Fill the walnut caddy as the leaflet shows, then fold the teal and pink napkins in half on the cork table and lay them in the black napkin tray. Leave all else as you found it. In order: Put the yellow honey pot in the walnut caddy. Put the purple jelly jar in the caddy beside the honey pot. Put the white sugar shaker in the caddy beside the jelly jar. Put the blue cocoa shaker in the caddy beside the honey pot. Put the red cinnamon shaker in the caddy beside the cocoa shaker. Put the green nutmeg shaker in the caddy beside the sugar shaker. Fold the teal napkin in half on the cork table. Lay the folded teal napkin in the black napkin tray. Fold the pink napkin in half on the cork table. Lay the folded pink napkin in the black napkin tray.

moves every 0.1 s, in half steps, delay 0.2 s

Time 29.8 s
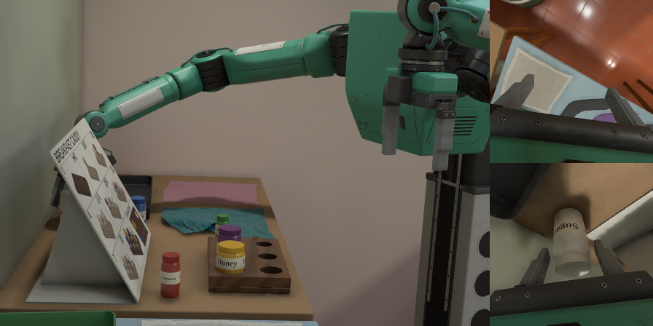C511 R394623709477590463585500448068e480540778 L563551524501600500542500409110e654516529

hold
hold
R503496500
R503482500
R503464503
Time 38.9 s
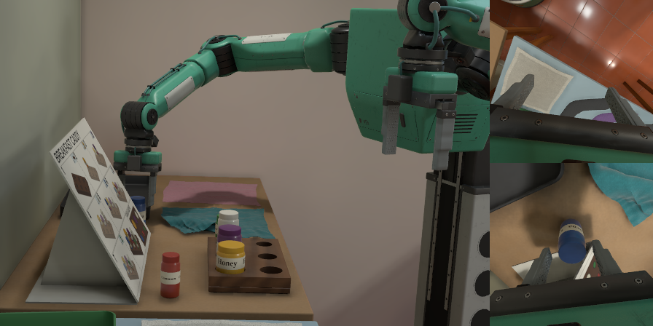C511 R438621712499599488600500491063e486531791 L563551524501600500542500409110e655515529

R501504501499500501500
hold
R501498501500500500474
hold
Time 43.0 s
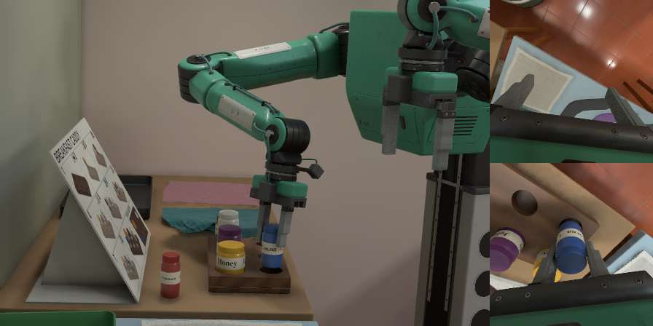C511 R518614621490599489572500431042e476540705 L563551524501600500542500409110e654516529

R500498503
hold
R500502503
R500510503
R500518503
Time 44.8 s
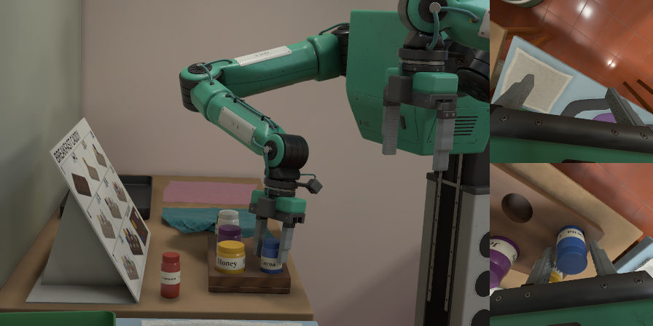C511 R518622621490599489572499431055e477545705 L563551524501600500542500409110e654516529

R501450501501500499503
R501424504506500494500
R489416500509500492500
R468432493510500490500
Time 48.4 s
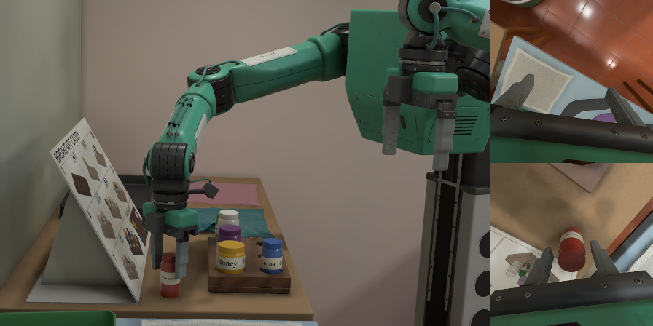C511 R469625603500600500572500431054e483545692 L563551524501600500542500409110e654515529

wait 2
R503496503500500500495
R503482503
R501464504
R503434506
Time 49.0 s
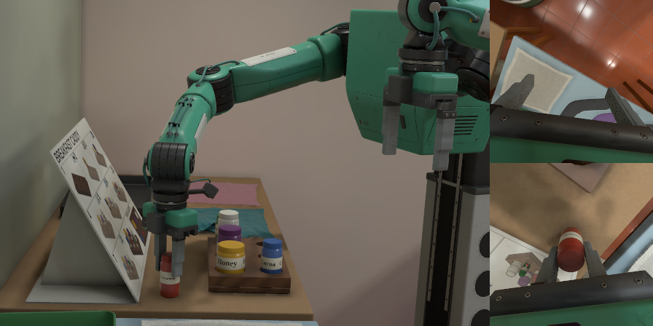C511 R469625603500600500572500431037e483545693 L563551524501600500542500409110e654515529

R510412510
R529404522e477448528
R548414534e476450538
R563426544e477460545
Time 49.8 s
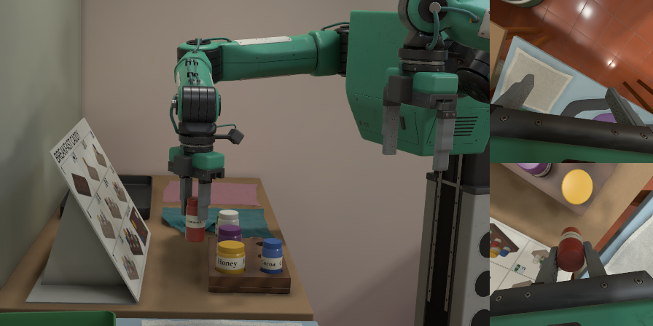C511 R484596613500600500572500431037e474529707 L563551524501600500542500409110e654516529

R586490565
R584510569
R577526570
R569544570e497524528
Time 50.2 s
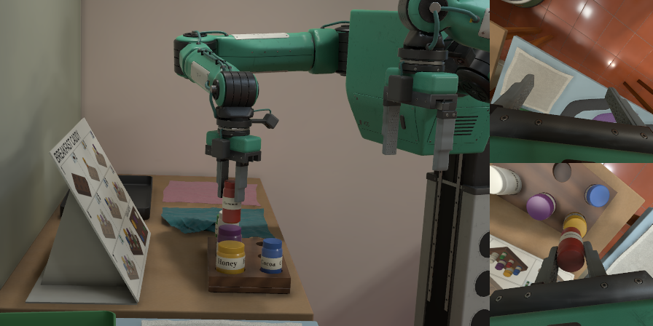C511 R502592626500600500572500431037e472528716 L563551524501600500542500409110e654516529

R557556567e498526527
R543566556
R529568541
R514556523
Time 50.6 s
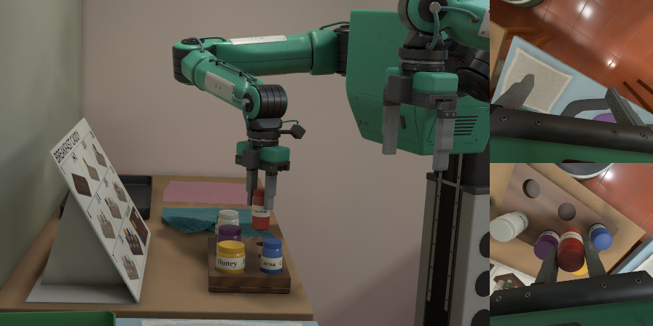C511 R515603640500600500572500431037e471534722 L563551524501600500542500409110e654516529

R504538510
R501520504
hold
hold
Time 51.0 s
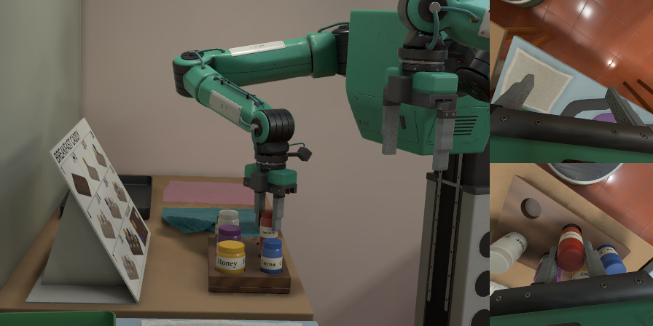C511 R517614644501600500572500431037e472540723 L563551524501600500542500409110e654516529

hold
hold
R500502500
R500508497
R501518499
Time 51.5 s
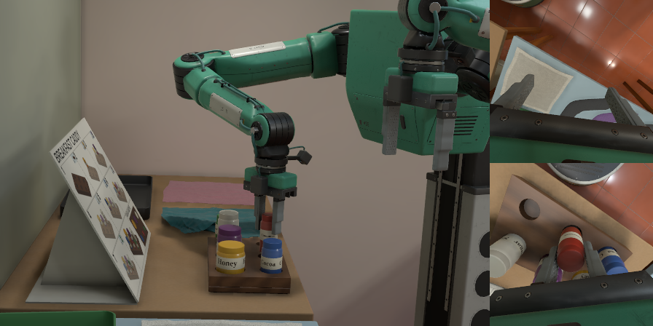C511 R517614644500600500572500431037e472540723 L563551524501600500542500409110e654516529

R501524501
R500526503499500501500
R501524504
R501514504
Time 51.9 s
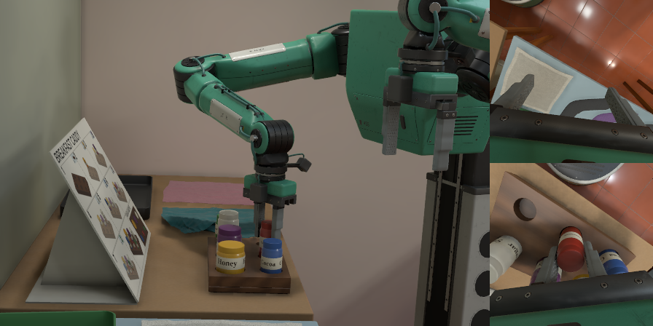C511 R517619643500600500572500431037e473543723 L563551524501600500542500409110e654516529

R501504501
hold
hold
R500498503500500500513
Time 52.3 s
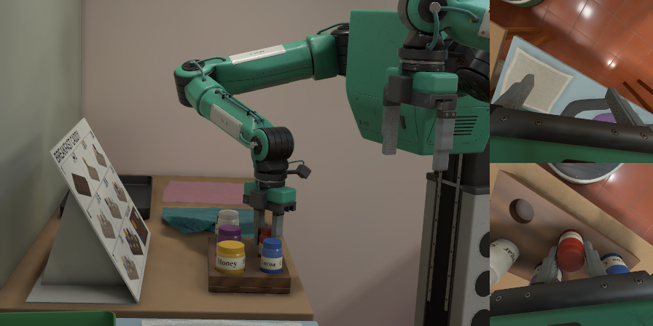C511 R517622644500600500572500431037e473544723 L563551524501600500542500409110e654516529

hold
hold
hold
R501496501
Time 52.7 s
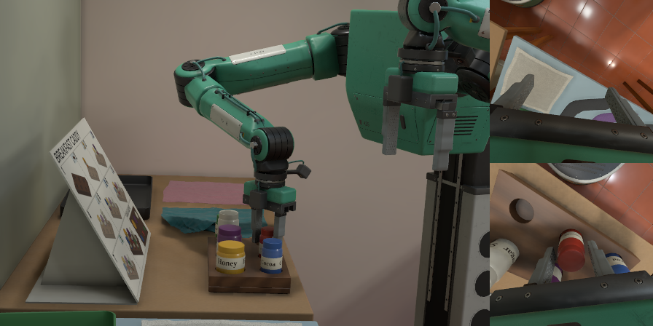C511 R517622644500600500572500431050e473544723 L563551524501600500542500409110e654516529

R501482501
R501462501500500500503e494476500
R499434504e490458504
R497414511e489448511
R486416531
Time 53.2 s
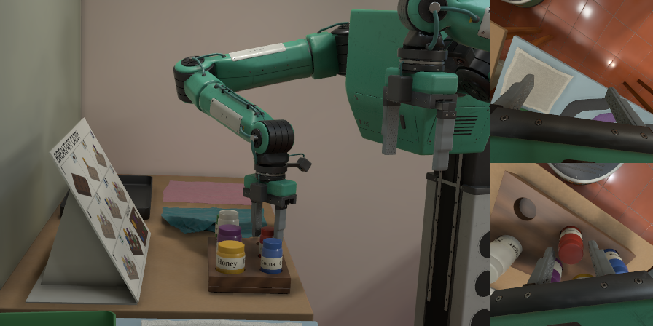C511 R517614644500600500572500431053e472539723 L563551524501600500542500409110e654515529

R474436553
R461460577
R454480593
R449494600e506482617
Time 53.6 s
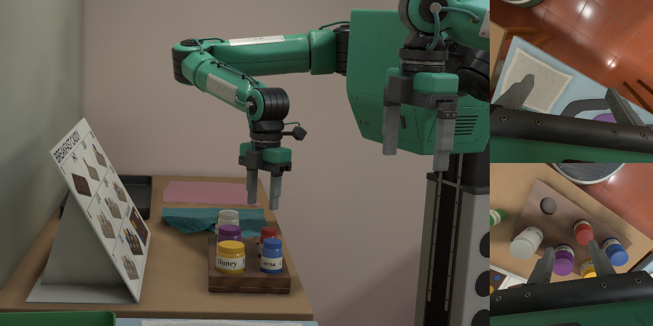C511 R513601651500600500572500431053e470532730 L563551524501600500542500409110e654515529

R451502599e513486619
R452510597e521494616
R452520597e529496612
R455534591
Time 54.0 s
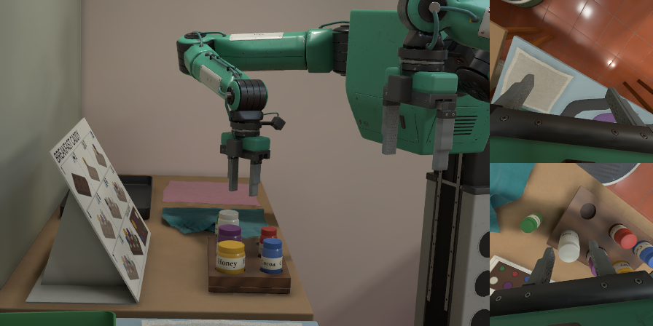C511 R501600674500600500572500431053e472528761 L563551524501600500542500409110e654516529

R461544580
R475544552
R488536525
R496522507
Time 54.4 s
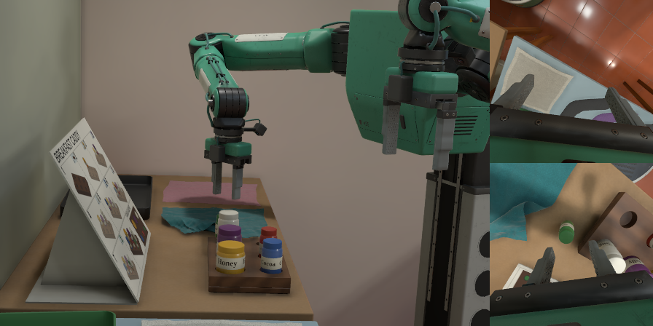C511 R493609690500600500572500431053e479530779 L563551525501600500542500409110e654516529

hold
hold
hold
R501508499
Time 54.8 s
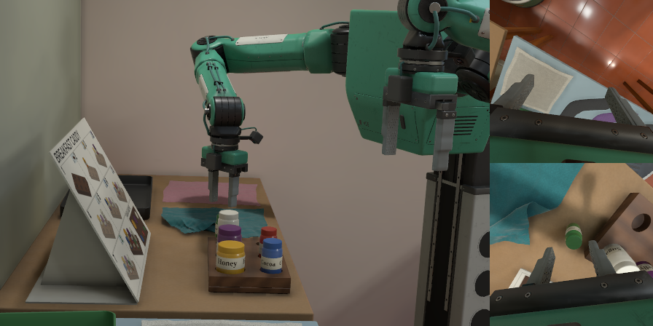C511 R492612691500600500572500431053e479531780 L563551524501600500542500409110e654516529

R501520496
R501534496
R500544497
R499546499e496516487
R500546503
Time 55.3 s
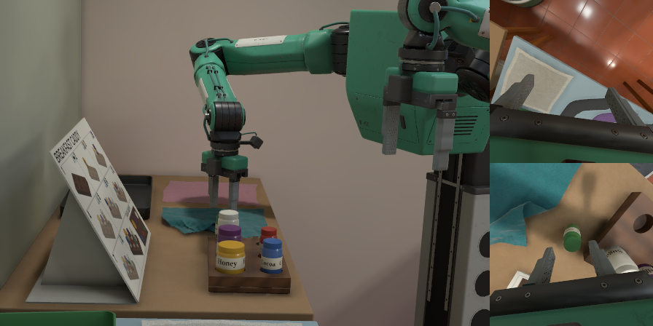C511 R492616690500600500572500431053e479534778 L563551524501600500542500409110e654516529

R501538501
R501526501
R501512501
hold
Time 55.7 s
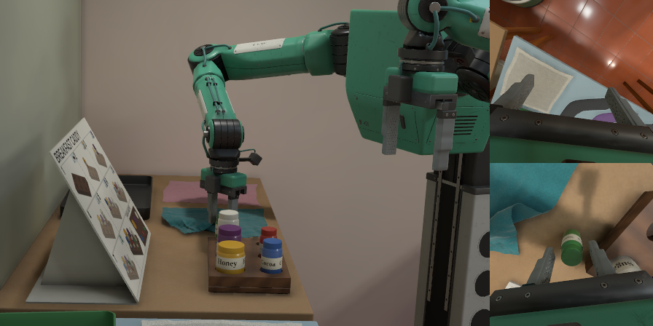C511 R492626689500600500572500431053e478538775 L563551524501600500542500409110e654516529

hold
R500498503500500500475
hold
hold
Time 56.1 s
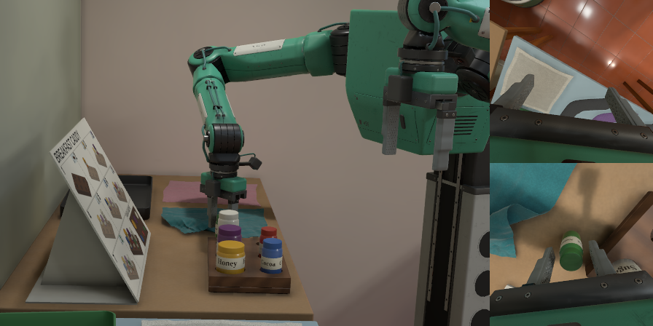C511 R492627689500600500572500431053e478539775 L563551524501600500542500409110e654516529

hold
R501498501
R501486501500500500496
R501470501
R506444500
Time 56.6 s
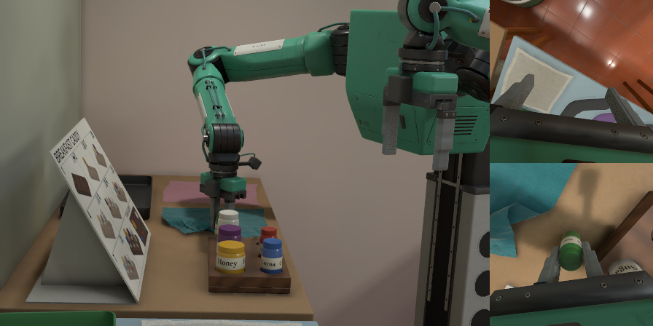C511 R492627689500600500572500431032e478539775 L563551524501600500542500409110e654516529

R513426496
R536426485
R557438469e481478466
R568456455e474488439
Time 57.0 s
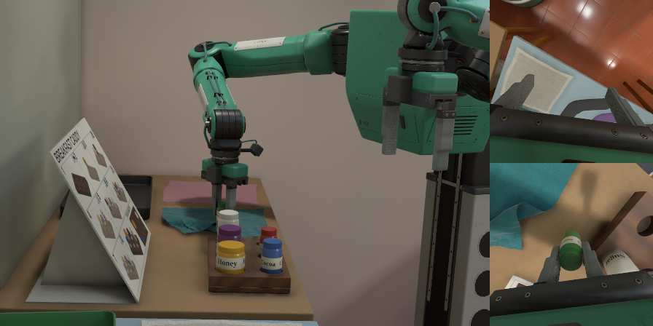C511 R493615688500600500572500431032e478533776 L563551524501600500542500409110e654516529

R571472444e473504421
R567488434e474514405
R562504431e480522397
R543526441e490532415
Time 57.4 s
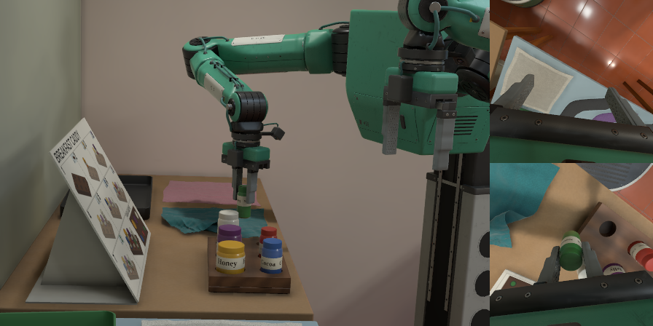C511 R508607678500600501572500431032e472533759 L563551524501600500542500409110e654516529

R527542456497500500500e498536441
R512544480
R503532497
R500516503
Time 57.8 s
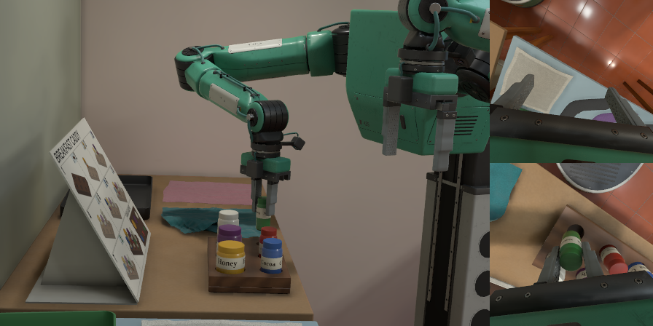C511 R516613666500600500572500431032e471540746 L563552524501600500542500409110e654516529

hold
hold
hold
R503506503
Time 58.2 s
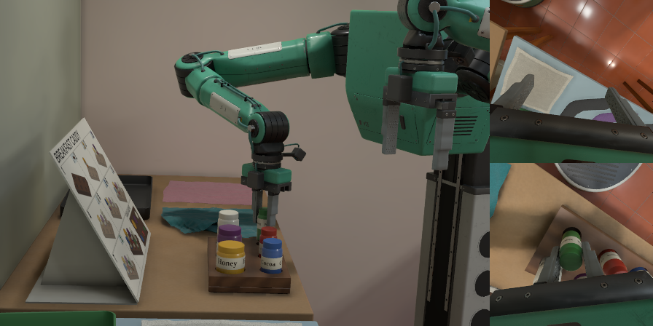C511 R516616666500600500572500431032e472541746 L563551524501600500542500409110e654516529

R504516504
R504522504
R503524503
R501522501
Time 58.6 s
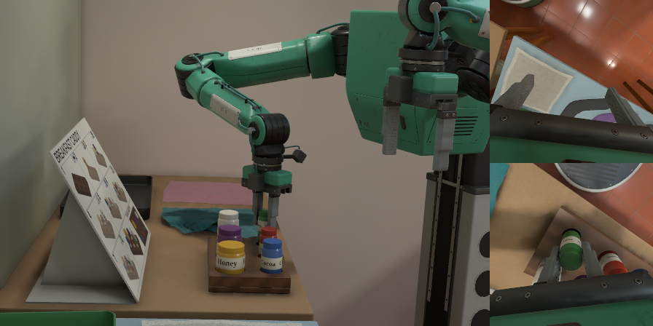C511 R516618666500600500572500431032e472542746 L563551524501600500542500409110e654516529

R501520501
R500510503
R500502503
hold
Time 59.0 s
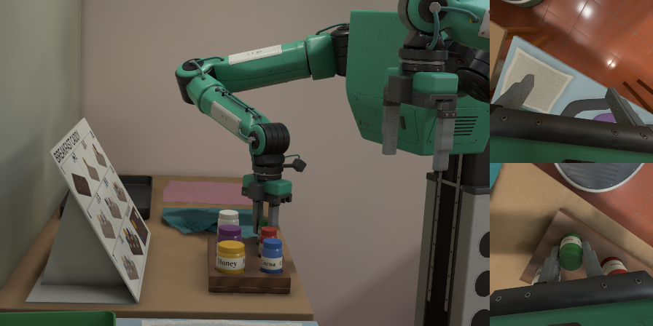C511 R517624666500600500572500431032e473546745 L563551524501600500542500409110e654516529

hold
R501498501500500500513
hold
hold
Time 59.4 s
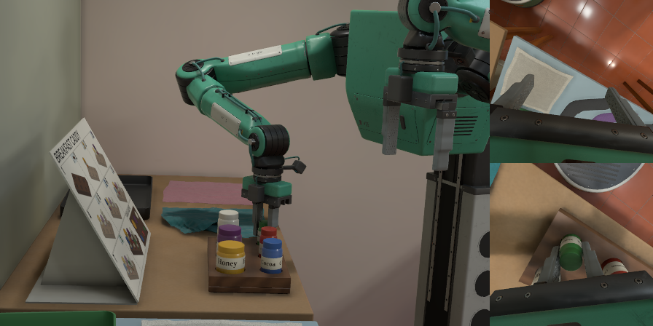C511 R517624666500600500572500431044e473546745 L563551524501600500542500409110e654516529

hold
R500492503 L496500507500500500460
R500478503 L487502515500502500460
R500458503 L471508531499506501460
R501440501e492462500 L454516548499512501460
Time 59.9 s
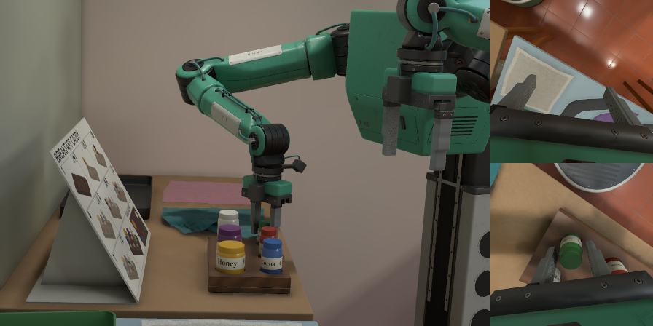C511 R516622666500600500572500431045e472545745 L562552525501600500541500409082e653515529

R501430501500492500489 L441520560500518500470
R500426503500480500500 L434524567500524500500
R500428503500470500500 L431526570500528500500
R500434503500466500500 L433524569501530501500e421460494
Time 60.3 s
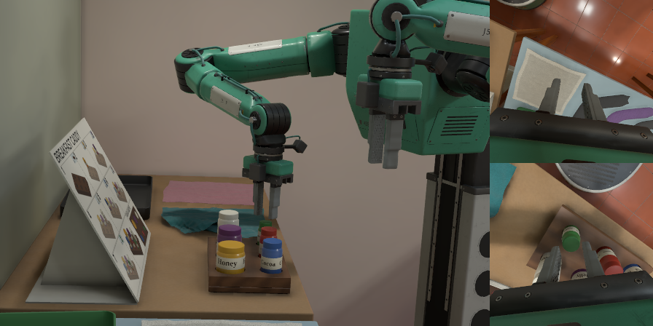C511 R516610666500600500575500434034e471538746 L552556535501600500532500405034e646510527

R501438501500466500500 L433522569500530503500
R501438501500464500500 L433524569500528503500
R500438503500464500500 L434524567500526500500
R500434503500466500500e500452503 L436522563500522500500e407476508
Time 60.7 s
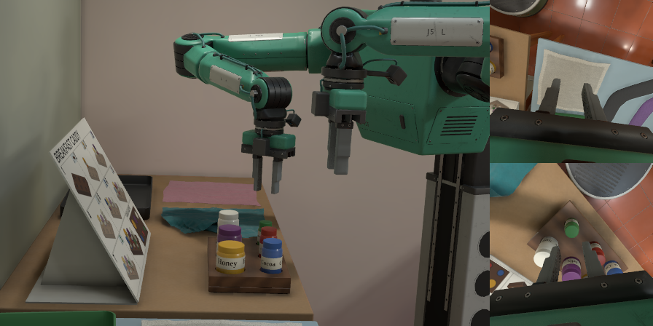C511 R516596666500600500589500454034e470529746 L537562549500600500511500401034e630502525

R500438503500474500500 L447518555501514501500e421482511
R500450503500482500500 L464512541500508503500e445488509
R501470501 L483506522
R503486500500498500500 L494500508
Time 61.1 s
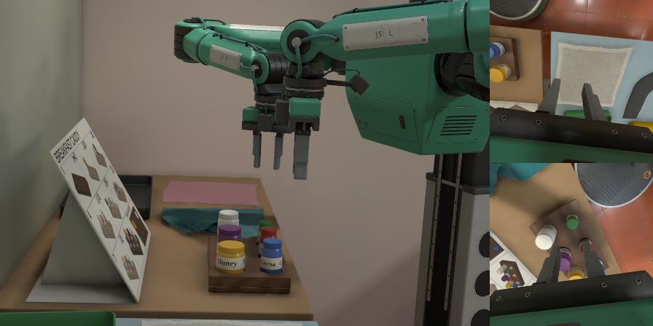C511 R516582666500600500597500476034e470518747 L524567562500600500496500400034e610497527

hold
hold
R500500503
hold
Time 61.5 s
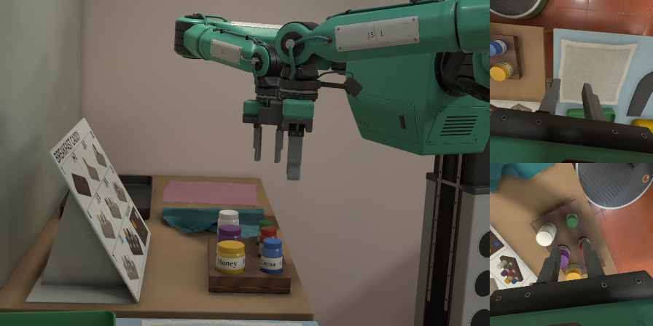C511 R516580666500600500597500477034e470517746 L523567563500600500496500400034e608497527

hold
L503496506
hold
hold
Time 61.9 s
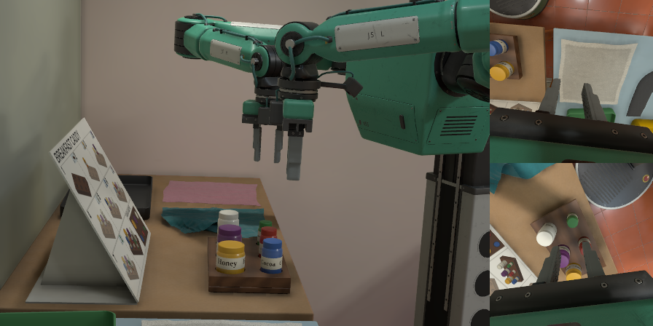C511 R516581666500600500597500477034e470517747 L523567563500600500496500400034e609497527

hold
B500499497
B500495487
B499490473
B498486459
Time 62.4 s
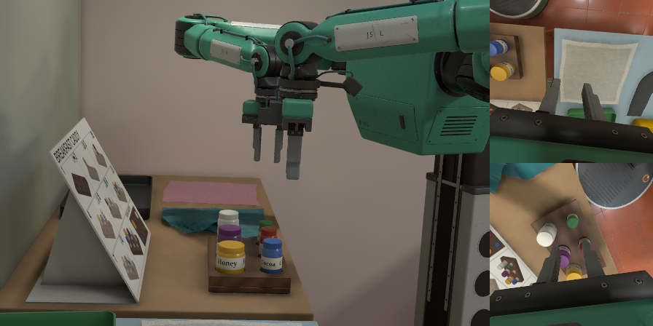C511 R516581667500600500597500476034e470517747 L522567564500600500495500400034e608497527

L498494510 B497482446
B497478436
B497476431
B496474426
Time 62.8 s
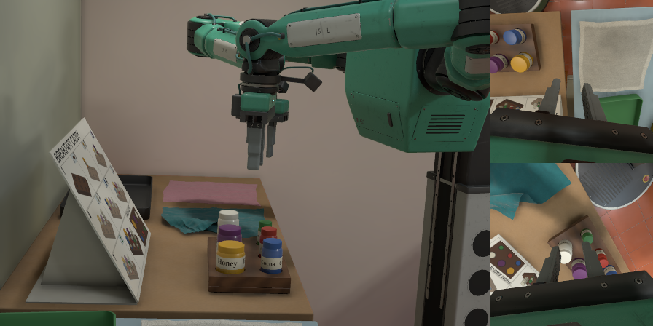C511 R512581686500600500593500464034e476517769 L505567583500600500482500402034e588497534

B496474426
R504498501 B496475428
B496477433
B497480441
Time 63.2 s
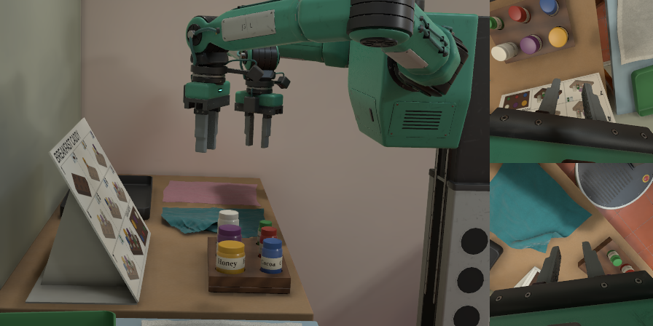C511 R511581719500600500583500445034e493517806 L482567619500600500462500408034e554497553

B498484452
B499488465
B499493480
hold
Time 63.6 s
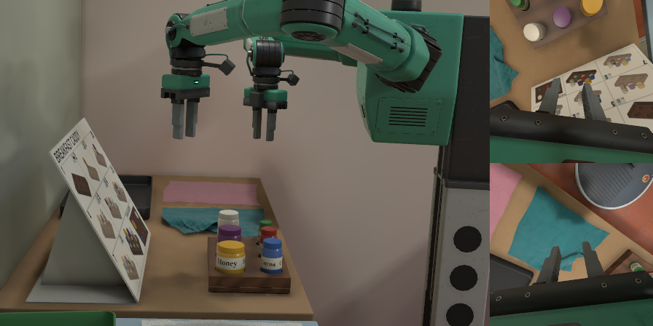C511 R516581744500600499572500431034e517517836 L470567651500600500446500416034e526497577

hold
hold
hold
hold
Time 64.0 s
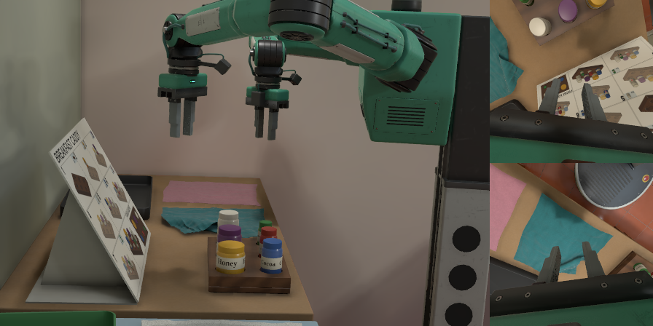C511 R517581745500600500572500430034e519517838 L470567653500600500445500416034e524497578

hold
hold
hold
R490506504500498500500 L503508511500502500500
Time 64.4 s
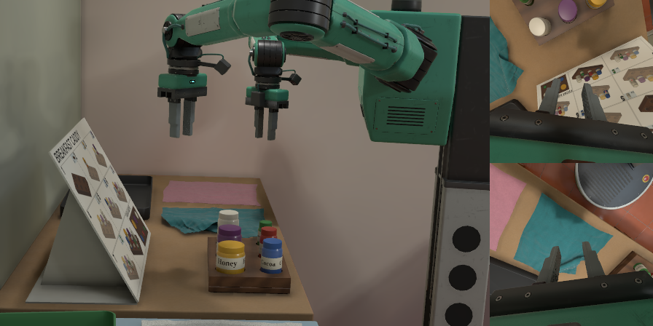C511 R517581745500600500572500430034e519517838 L469567653500600500445500416034e524497578

R474516511500494500500 L503520525500504500500
R450530521500484500500 L502536545500508500500
R429540528500476500500 L502550562500514500500
R422546529500470500500 L502562574500520500500
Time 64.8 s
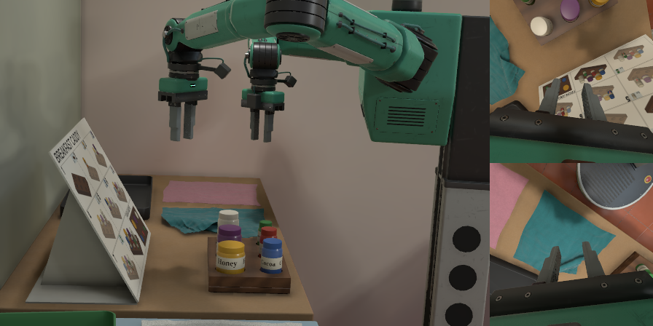C511 R513583746500600500574500433034e519518839 L470570656500600500443500418034e522497580

R423544528500464500500 L503566578500524500500e439512563
R429540525499462501500 L505566576499526501500
R435536522499462501500e499508499 L505564576499530501500
R440536522501464501500 L505564576501532501500
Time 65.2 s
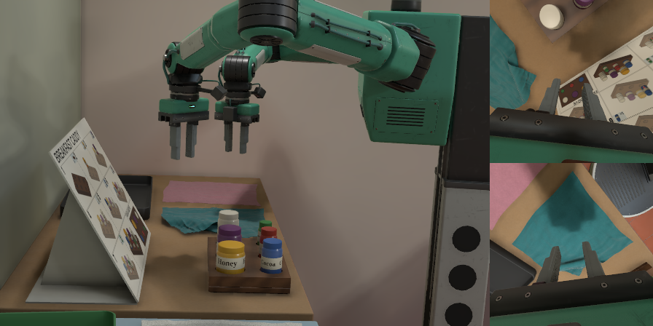C511 R496593752501600500588499452034e521523841 L470584672500600500432500427034e511500590

R439534521501464501500 L503566575501532501500
R440534519499462501500 L502566574500530500500e451532576
R440534519499462501500 L503566575500530500500
R440536522500462503500 L503566575501528501500
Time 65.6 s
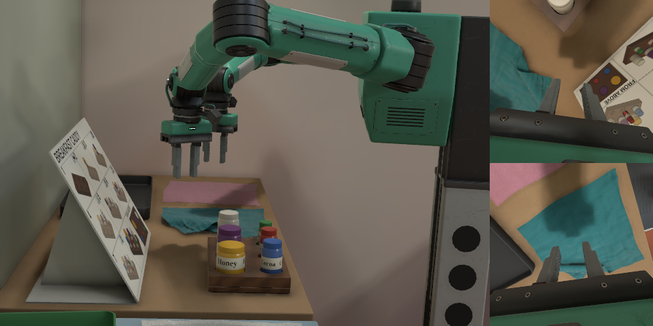C511 R481601757501600500598499481034e520526839 L470600689500600499415500447034e497507609

R438538522501464501500 L504568572501526501500
R433540523500464500500 L502570565500522500500
R430544523500464500500 L502568554500518500500e478546563
R430552523499466501500 L502554534501510501500e485534545
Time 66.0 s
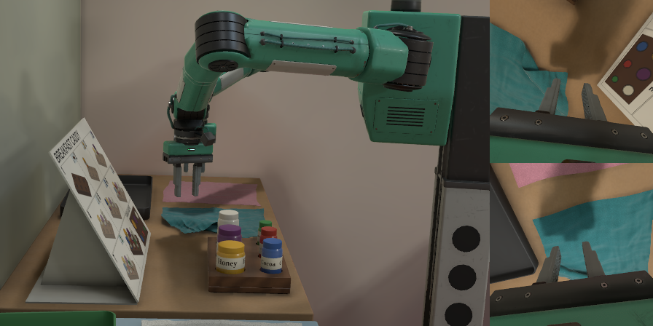C511 R466610762501600500600499508034e517531836 L470615705500600499407500464034e490517624

R435556522500470503500 L503536514501506501500
R459550515500480503500e486526472 L503516503
R482534504501490501500
R497518500
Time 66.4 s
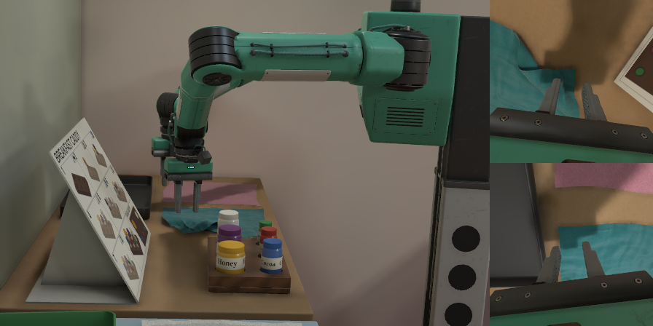C511 R453621766500600500596500529034e515536830 L470624710500600500405500470034e488522630

hold
hold
hold
hold
hold
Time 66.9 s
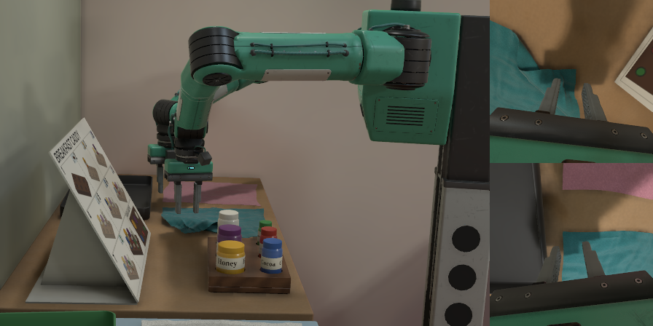C511 R452624766500600500595500530034e514537829 L470624710500600500405500470034e488522630

R501496499 L503500497
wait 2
L501498499
hold
R501500499 L500500500500498500500
R501510493500510500500 L501512504500492500500
R503524489500520500500 L501526507500484500500
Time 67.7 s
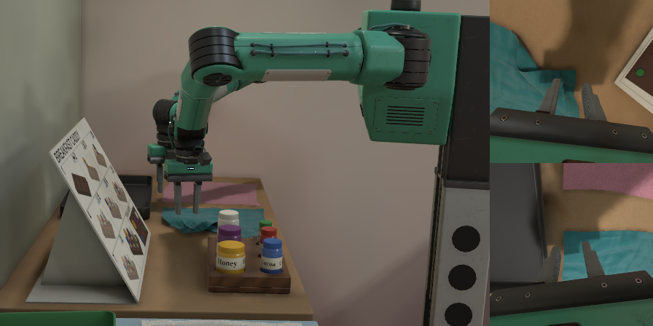C511 R452624766500600500595500530034e514537829 L470624709500600500405500470034e488522630

R502536487500526500500 L500538511500480500500
R502540487500528500500 L500542511500478500500
R502532490500518500500 L501536507500486500500
R503524494 L500524503
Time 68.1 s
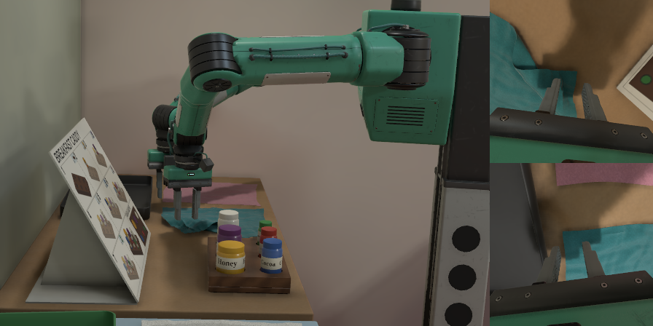C511 R452630764500600500599500516034e513542826 L470630711500600500409500459034e487528634

R501518499 L501518501
R501516499 L503516500
hold
R503502500 L501502499
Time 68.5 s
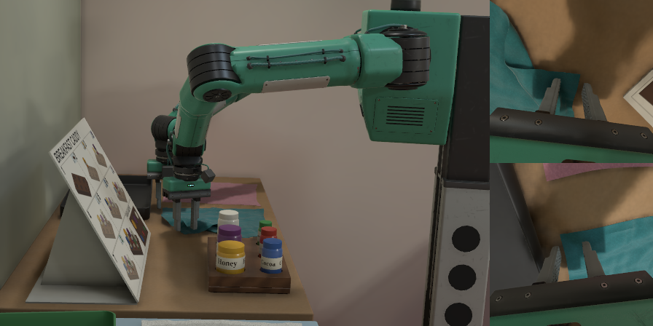C511 R452635763500600500599500511034e513545824 L470636712500600500411500455034e487531635

R503498500
hold
hold
R501502499 L503502500
R501504499 L503506500
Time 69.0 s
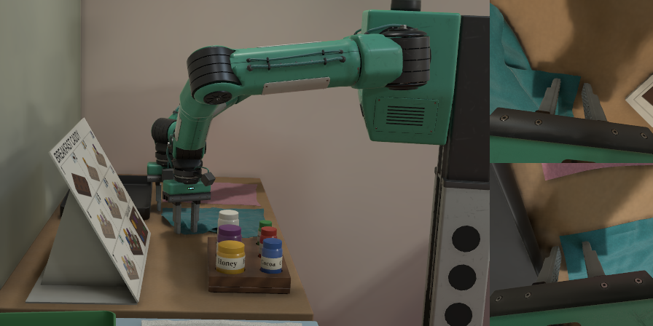C511 R452636763500600500599500511034e513545824 L470637712500600500411500455034e487531635

R503504500
hold
hold
hold
R501502499499502501467 L501502499500498500467
